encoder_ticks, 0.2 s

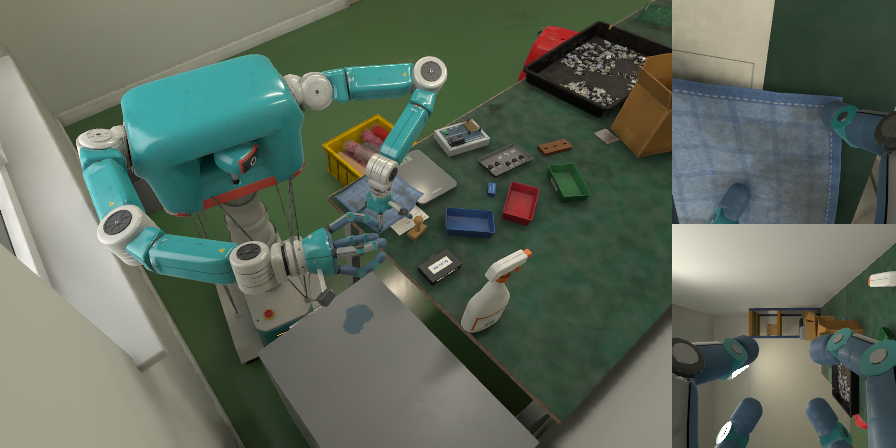R joints 97 18 -63 47 -19 31 -27, 621 164 1152, 21 98 2, -70 16 -70, 44, tips 0 -29 123, 28 0 123, 0 29 123, -28 0 123. L joints 37 88 -62 135 -112 67 35, 283 361 723, -1 -2 -100, 90 -43 0, 63, tips 0 37 124, 95 0 109, 0 -40 123, -93 0 112. Torso joints 345. Camera 1002 -49 1756, -58 22 -79, 41 91 -5
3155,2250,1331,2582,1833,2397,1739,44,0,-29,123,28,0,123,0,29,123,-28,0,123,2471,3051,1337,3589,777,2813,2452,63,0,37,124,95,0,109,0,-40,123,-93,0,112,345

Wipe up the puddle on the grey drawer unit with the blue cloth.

3156,2248,1331,2579,1833,2398,1738,44,0,-29,123,29,0,123,0,29,123,-29,0,123,2467,3048,1334,3586,771,2810,2452,49,0,32,123,96,0,109,0,-33,122,-96,0,108,345
